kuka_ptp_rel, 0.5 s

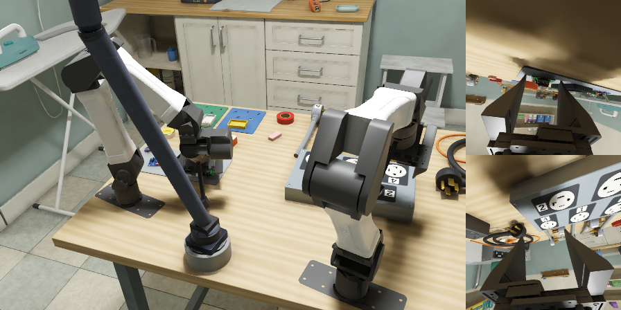R joints -2 -29 130 42 85 -5, 315 -301 125, 60 5 -80, -8 100 1, 75. L joints 63 -10 144 45 138 90, 234 171 16, 67 33 -66, -45 89 -1, 61. Camera -502 -434 697, 69 48 -55, 53 -85 -7

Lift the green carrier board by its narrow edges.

L: PTP_REL {A1 -0.06, A2 0.35, A3 0.08, A4 0.00, A5 0.65, A6 0.00}
L: GRIP(30.8)
